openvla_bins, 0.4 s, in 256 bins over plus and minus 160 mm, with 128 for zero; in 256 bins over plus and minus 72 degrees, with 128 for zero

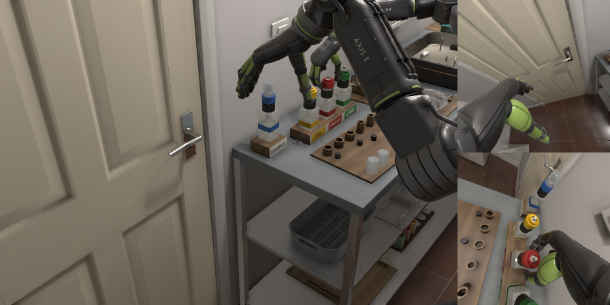R 329 -237 1569, 24 78 58, -91 38 -14, 47, tips 15 16 124, 24 78 126, 6 78 125, -10 39 64, -21 39 59. L 90 -111 878, 5 84 54, 90 20 -38, 96, tips 15 12 123, 21 -106 124, 4 -106 125, -13 -107 122, -28 -104 102. Base. Camera 831, -4 -84 -54

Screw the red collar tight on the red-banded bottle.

128 128 128 127 97 107 125 128 128 128 128 128 128 128 128 128 128 129 129 128 128 128 128 128 128 128 128 128 255 128 128 128 128 128 128 128 128 128 128 128 128 128 128 128 128 128 128
